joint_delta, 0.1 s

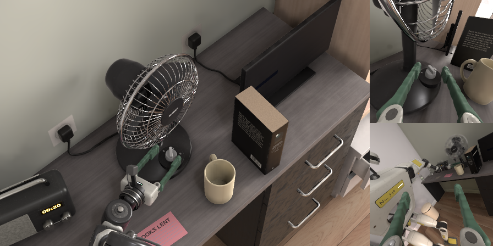R joints 91 42 -38 102 -65 52 -101, 486 -97 330, -39 92 -8, 85 33 -41, 124. L joints 93 91 -128 72 60 18 -75, 509 781 77, 97 -12 -19, -12 -99 0, 59. Torso joints 370. Camera -281 347 1619, 50 23 -84, 40 -92 -2

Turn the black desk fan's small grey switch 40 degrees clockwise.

R496501495498500500493500 L487547517535498527488500 T505
